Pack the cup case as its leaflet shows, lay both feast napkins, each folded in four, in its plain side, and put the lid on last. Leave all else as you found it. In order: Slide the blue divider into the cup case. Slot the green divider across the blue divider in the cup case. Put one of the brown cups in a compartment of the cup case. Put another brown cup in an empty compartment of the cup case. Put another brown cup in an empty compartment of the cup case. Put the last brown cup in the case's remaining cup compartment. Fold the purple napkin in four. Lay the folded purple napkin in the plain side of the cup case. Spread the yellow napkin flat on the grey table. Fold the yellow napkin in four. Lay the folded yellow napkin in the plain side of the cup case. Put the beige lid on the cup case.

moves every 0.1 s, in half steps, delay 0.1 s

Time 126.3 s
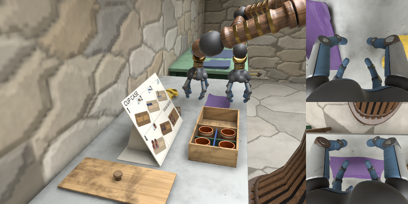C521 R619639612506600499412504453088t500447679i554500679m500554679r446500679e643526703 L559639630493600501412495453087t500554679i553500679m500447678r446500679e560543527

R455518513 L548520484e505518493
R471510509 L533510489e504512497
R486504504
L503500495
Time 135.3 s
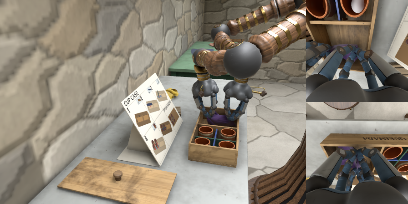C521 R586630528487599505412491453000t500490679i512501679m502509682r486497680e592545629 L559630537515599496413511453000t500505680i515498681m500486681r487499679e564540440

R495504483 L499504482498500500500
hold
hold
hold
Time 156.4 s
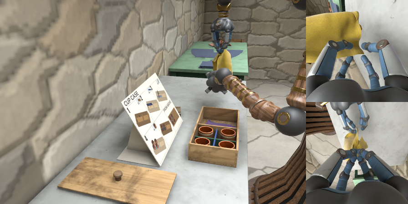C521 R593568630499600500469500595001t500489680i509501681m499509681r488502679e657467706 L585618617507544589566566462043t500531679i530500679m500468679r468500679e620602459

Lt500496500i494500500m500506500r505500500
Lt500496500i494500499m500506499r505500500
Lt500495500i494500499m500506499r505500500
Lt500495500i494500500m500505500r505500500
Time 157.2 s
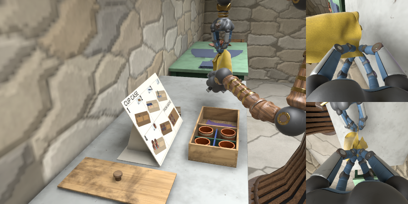C521 R593568630499600500469500595001t500489680i509501681m499509681r488502679e657467706 L585618617507544589566566463019t500520679i518500679m500481679r479500679e620602459

Lt500495500i494500500m500505500r506500500
Lt500495500i494500500m500505500r506500500
Lt500495500i494500500m500506500r506500500
Lt500495500i493500500m500506500r506500500
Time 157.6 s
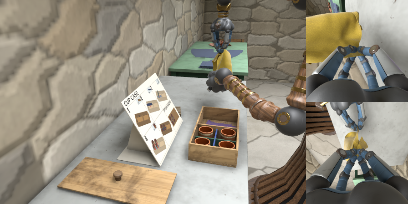C521 R593568630499600500469500595001t500489680i509501681m499509681r488502679e657467706 L585618617507544589566566463008t500514679i512500680m500486680r485500680e620602459

Lt500494500i491500500m501507499r507500499
Lt500493499i490499499m501510500r508500499
Lt500491498m501511499r510501500
Lt500489498i491500496m501510497r509501499
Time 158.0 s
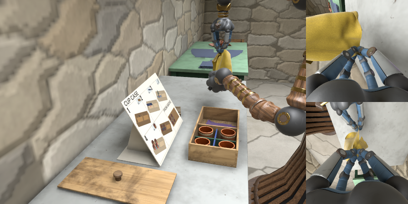C521 R593568630499600500469500595001t500489680i509501681m499509681r488502679e657467706 L585618617507544589566566463005t500512682i511500684m499487684r487499682e620602459

Lt500486494i482500491m502519491r516501490
Lt500476485i466499480m501535480r533501479
Lt500468477i453499468m501548468r546502467
Li451499466m501549466r547502467
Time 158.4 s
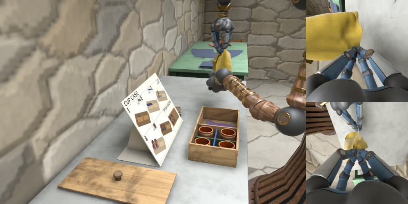C521 R593568630499600500469500595001t500489680i509501681m499509681r488502679e657467706 L585618617507544589566566463001t500510682i510501684m499489684r488498684e620602459

Li450500465
hold
hold
hold
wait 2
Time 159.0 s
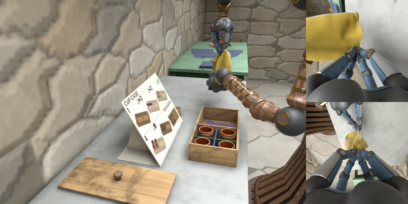C521 R593568630499600500469500595001t500489680i509501681m499509681r488502679e657467706 L585618617507544589566566462000t500508681i511501684m501490684r489497684e620602459

hold
hold
hold
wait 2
R502502500498500500500 L500486490494500501500
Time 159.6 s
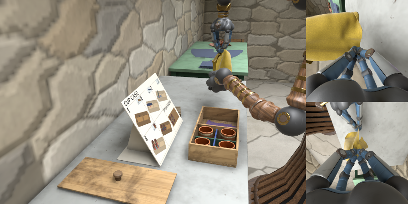C521 R593568630499600500469500595001t500489680i509501681m499509681r488502679e657467706 L585618617507544589566566462000t500508681i511501684m501490684r489497684e620602459

R503504504494500501500e516512510 L499470482486502502500
R505508507486500502500e535524519 L495448470475502506500
R505514509481500505500 L494430462467502507500e450488530
R506516513481500507500 L494424459465504508500e440486542
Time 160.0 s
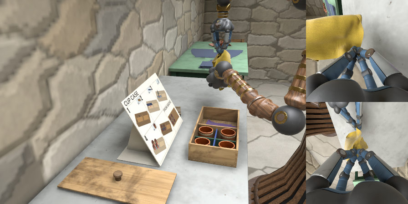C521 R593569631499600497469503595001t500489680i509501681m499509681r488502679e661469709 L585614614507551586564563457000t500508681i511501684m501490684r489497684e616601460

R506514513481502507500 L494428459465504508500
R506514511481502507500 L494428459464504506500
R504516510481500507500 L493422457462504506500
R505516509479500507500 L493418453460504506500
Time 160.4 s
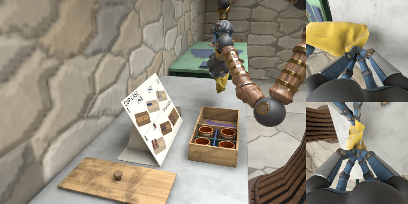C521 R594573634494598480469517594001t500489680i509501681m499509681r488502679e674480714 L583597604506574567559551438000t500508681i511501684m501490684r489497684e599594467

R506516511479500507500 L493416455460506506500
R508516513479500507500 L493418457460506506500e378384551
R507514509483500505500 L494432464466506505500e401390538
R505508505488500504500 L498454476478504503500e426404518
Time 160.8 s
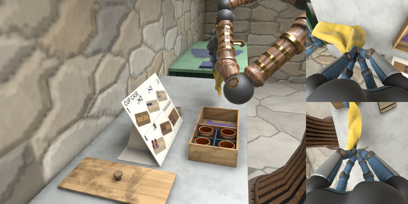C521 R594577636489593465468530590001t500489680i509501681m499509681r488502679e688493717 L581580593503591542555534424000t500508681i511501684m501490684r489497684e572573476

R502504500 L500476484488502500500e456438503
Le482474501
L499498496
hold
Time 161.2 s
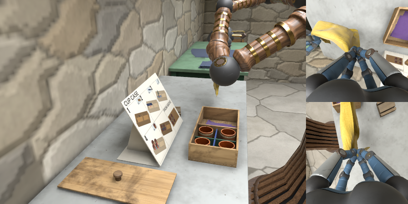C521 R595578637488591460467535588001t500489680i509501681m499509681r488502679e692497717 L580574590503595532553526419000t500508681i511501684m501490684r489497684e562559478

hold
hold
hold
hold
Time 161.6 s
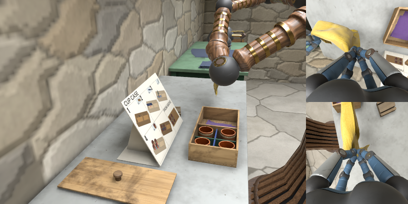C521 R595578637488591460467534588001t500489680i509501681m499509681r488502679e692497717 L580574590503595532553526419000t500508681i511501684m501490684r489497684e562559479

hold
hold
hold
hold
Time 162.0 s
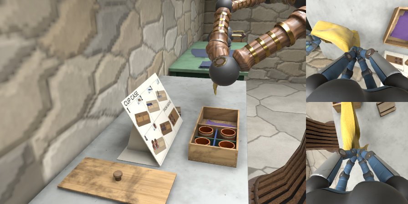C521 R595578637488591460467534588001t500489680i509501681m499509681r488502679e692497717 L580574590503595532553526419000t500508681i511501684m501490684r489497684e562559478

hold
hold
hold
hold
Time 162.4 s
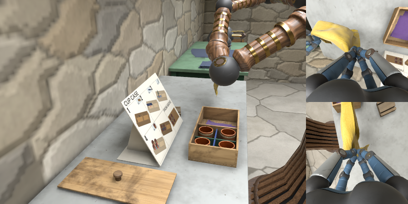C521 R595578637488591460467534588001t500489680i509501681m499509681r488502679e692497717 L580574590503595532553526419000t500508681i511501684m501490684r489497684e562559478

Rm501462471r537498473
Rt500514489i474499480m501476480r523498482
Rt500490498i504499495m501507496r493498497
Rt500476499i527500497m501524499r476498499
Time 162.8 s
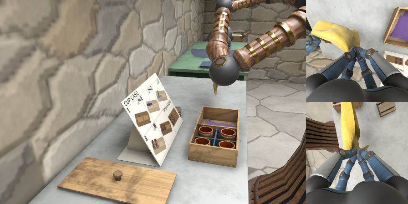C521 R595578637488591460467534588001t500489680i509501681m499509681r488502679e692497717 L580574590503595532553526419000t500508681i511501684m501490684r489497684e562559478

Rt500474500i529500500m501530500r472499501
Rt500480500i527500501
Rt500492500i512500501m500512500r490500501
Rt500498500
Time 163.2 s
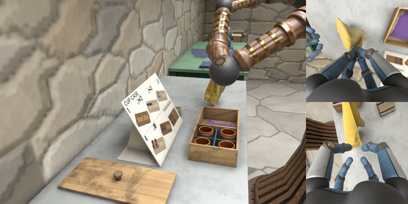C521 R595578637488591460467534588053t500463678i535500679m500535678r463500678e692497717 L580574590503595532553526419000t500508681i511501684m501490684r489497684e562559478

R502498500
R506498513t500501500
R513504530496500501500e530512499 L502498500
R520530550485496506500r501500500e566556498 L505496509496502503500e479468511
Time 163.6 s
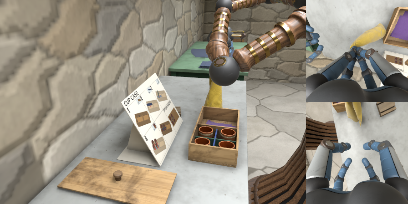C521 R595578639488591460467534588058t500461678i539500679m500539678r461500679e693497717 L580574590503595532553526419000t500508681i511501684m501490684r489497684e562559478

R522562561472492513500e589602488 L512492522490502504500e462434530
R518590548460492518500e578610482 L517486546483506505500e459424571
R510608525453490524500e547602478 L520484564476508504500e465430611
R504610514453490526500e523598478 L521480572474510502500
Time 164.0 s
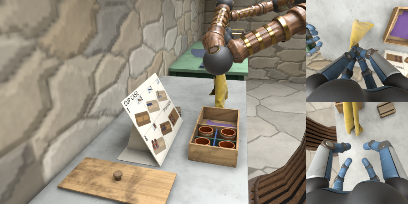C521 R598587649484583446461545580058t500461678i539500679m500539678r461500679e710514715 L581573593502596527552522417000t500508681i511501684m501490684r489497684e555548487

R504608510455492525500e504600475 L521478572472510502500
R503594506461494522500e495600470 L522480563476508504500e498432620
R504568501473496518500e497596466 L519486544483506505500r546504466e497432582
R504538497486498512500e500568474 L512490522490504502500e495444543
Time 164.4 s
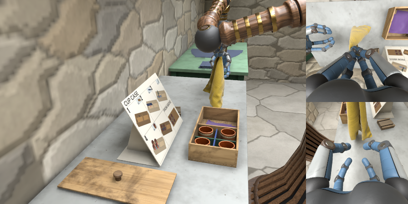C521 R599613652475551417445563555058t500461678i539500679m500539678r462500679e713537709 L586569611501600505545504411000t500507680i511501684m501489684r489496684e552533515

R503512495e498530488
Re494504499
hold
hold
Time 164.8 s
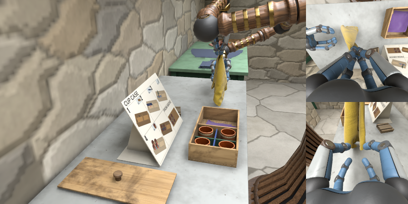C521 R599618651473543414441564550058t500461678i539500679m500539678r462500679e714546706 L588568614500600500543500410000t500507680i511501684m501489684r489496684e551526520

hold
L502498500
hold
R501498496
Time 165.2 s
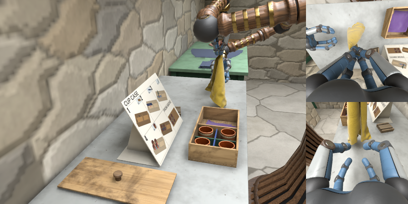C521 R599618652473544414442563551058t500461678i539500679m500539678r462500679e714545706 L587568614500600500543500410000t500507680i511501684m501489684r489496684e551526520

hold
hold
hold
hold
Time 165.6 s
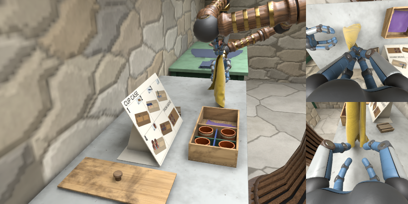C521 R599618651473544414442563551058t500461678i539500679m500539678r462500679e714545706 L587568614500600500543500410000t500507680i511501684m501489684r489496684e551526520

hold
hold
hold
hold
